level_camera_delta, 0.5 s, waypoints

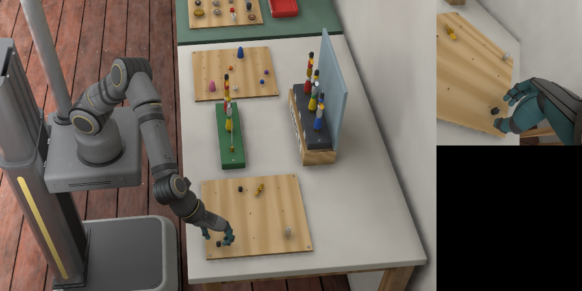R -39 1247 805, 0 100 0, 96 0 -27, 33, tips 12 16 105, 20 62 105, 5 63 105. Base. Camera 1286, -2 74 67, 100 3 0

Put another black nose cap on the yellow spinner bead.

R503525502500500500488t500507500i500494500m500494500 B500500500
